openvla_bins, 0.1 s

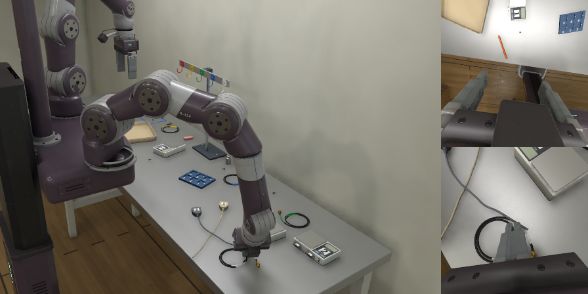R 75 296 1253, -9 53 84, 99 -3 12, 2. L -342 -274 1599, -4 90 42, 55 37 -75, 94. Base. Camera 819, 3 -90 -43

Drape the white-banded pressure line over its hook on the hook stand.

127 118 121 128 128 128 0 128 128 128 128 128 128 255 128 128 128
